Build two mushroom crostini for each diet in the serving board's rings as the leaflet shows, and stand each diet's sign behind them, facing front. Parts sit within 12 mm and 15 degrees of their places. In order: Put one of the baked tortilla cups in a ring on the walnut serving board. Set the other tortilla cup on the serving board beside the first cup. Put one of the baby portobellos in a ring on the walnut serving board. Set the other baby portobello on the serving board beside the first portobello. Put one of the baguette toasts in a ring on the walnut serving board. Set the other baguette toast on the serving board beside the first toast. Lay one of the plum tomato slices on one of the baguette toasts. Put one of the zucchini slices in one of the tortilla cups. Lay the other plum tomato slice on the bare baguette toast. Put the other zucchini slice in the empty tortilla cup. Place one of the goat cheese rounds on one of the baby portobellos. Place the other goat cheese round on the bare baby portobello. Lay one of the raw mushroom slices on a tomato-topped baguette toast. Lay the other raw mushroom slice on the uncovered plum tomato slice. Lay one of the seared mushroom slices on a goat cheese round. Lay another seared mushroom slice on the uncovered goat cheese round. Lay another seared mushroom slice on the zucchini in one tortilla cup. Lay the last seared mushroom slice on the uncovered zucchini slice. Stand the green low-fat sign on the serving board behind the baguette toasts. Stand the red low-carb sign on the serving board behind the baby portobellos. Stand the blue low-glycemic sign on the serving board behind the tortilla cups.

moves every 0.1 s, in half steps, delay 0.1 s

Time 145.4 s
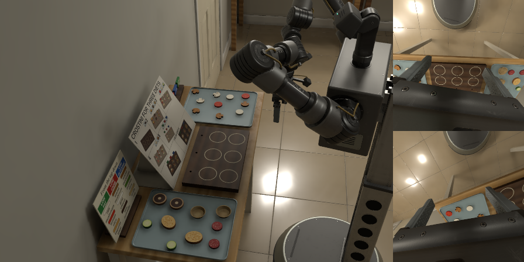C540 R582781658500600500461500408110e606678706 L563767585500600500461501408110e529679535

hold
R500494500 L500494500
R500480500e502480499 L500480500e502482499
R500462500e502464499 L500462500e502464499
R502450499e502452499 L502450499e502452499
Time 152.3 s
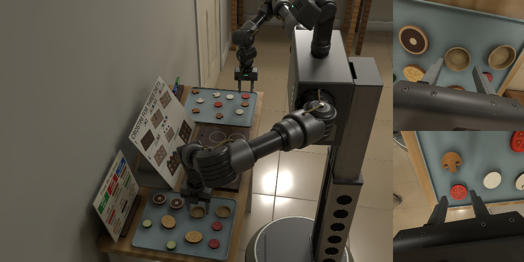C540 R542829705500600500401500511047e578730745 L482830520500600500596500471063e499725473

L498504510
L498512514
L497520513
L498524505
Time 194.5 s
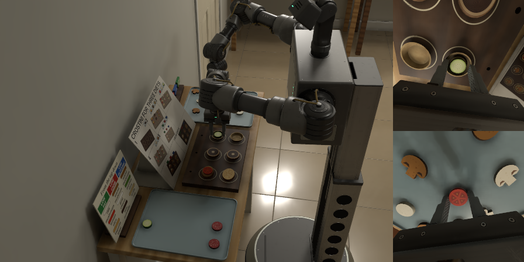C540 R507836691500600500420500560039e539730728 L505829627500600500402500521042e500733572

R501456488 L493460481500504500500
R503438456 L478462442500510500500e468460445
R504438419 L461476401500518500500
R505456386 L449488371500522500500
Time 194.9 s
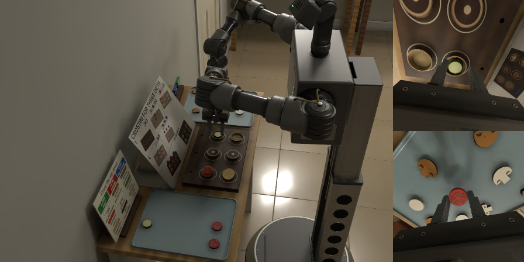C540 R508826684500600500420500560038e537725726 L501822617499600500404500528042e494727562

R504480366e414488418 L443496365500524500500
R507496358 L443502363499528498500
R507500362 L445502369499530498500
R510500363 L445500369499530498500e485478376
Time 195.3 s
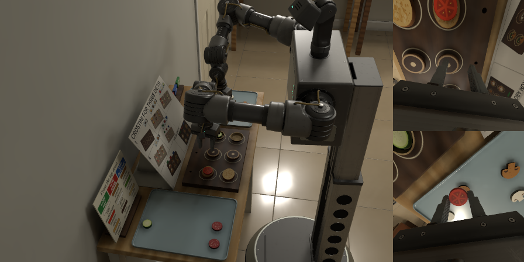C540 R508823656500600500420500559038e519724708 L489822590500600500411500546042e487723537

R510498363 L445498369498532501500e494474385
R509498361 L447498368498532501500e501478386
R508498360 L446500366500534500500e508482386
R508498360 L444500367500534500500
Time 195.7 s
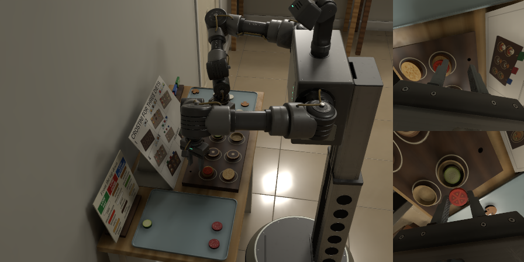C540 R510823629500600500420500560038e506726682 L478822563500600500424500564042e486719513

R507498362 L446500370500534500500
R508498364 L446498370500534500500
R510498363 L443498370500534500500e528502403
R510498363 L441500373498532501500e527508419
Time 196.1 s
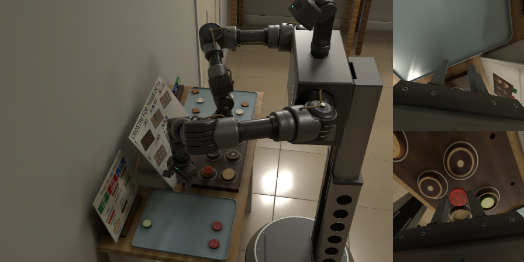C540 R511823601501600500420500560038e501728655 L466822537500600500441500581042e491717493

R507498362 L429502377498532501500e523520435
R507500371 L409502398498530501500e508522476
R506502387 L393502424500528500500e492530515
R504516411 L391512452498526501500
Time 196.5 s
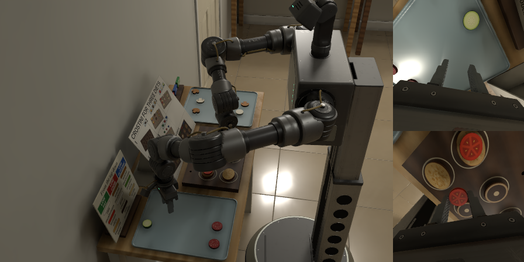C540 R513823574501600501420500560038e504729629 L449823516500600500459500591042e493722486

R503526438 L406522473498522501500
R502532468 L437530491499516503500e480548555
R501528488 L468532498499510503500
R500518500 L491524500
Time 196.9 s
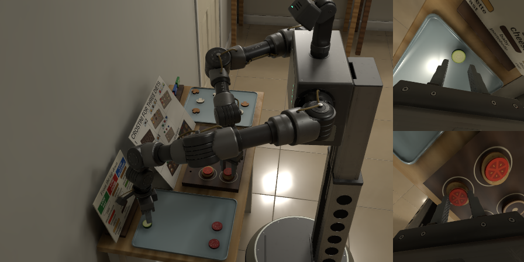C540 R513828566501600500420500560038e506734620 L435828512500600500469500595042e489730497

hold
hold
hold
hold
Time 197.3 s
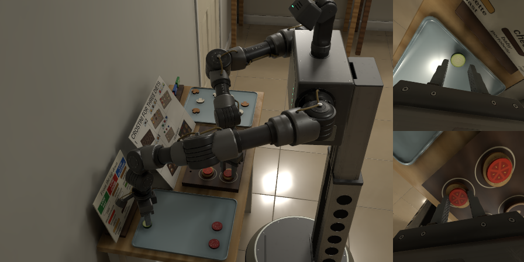C540 R513829566500600500420500560038e506734620 L435829512500600500470500595042e489731497

hold
L498506496500510500500
L495514494500520500500
L496520496500524500500
L497522499500524500500e496522509
